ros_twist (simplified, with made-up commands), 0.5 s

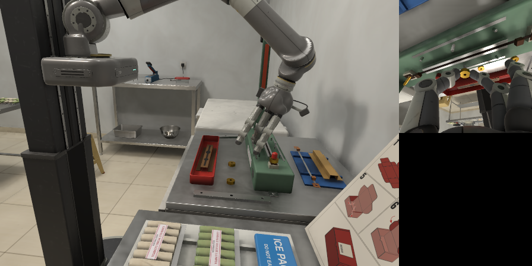R 618 5 98, -30 8 -95, -41 -91 5, 18, tips 0 -23 175, 30 95 176, 0 18 177, -30 100 174. Base. Camera 499 -794 366, -10 94 -32, 99 11 3

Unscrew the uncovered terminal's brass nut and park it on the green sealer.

twist: {linear: {x: -0.001, y: 0.001, z: -0.010}, angular: {x: 0.00, y: 0.00, z: 0.00}}
gripper: {position: 0.003}
thumb: {thumb_x: 0.000, thumb_y: -0.008, thumb_z: 0.003}
index: {index_x: 0.000, index_y: 0.000, index_z: 0.000}
middle: {middle_x: 0.000, middle_y: 0.016, middle_z: 0.007}
ring: {ring_x: 0.000, ring_y: 0.000, ring_z: 0.000}
cmd_vel: {linear: {x: 0.000, y: 0.000}, angular: {z: 0.000}}
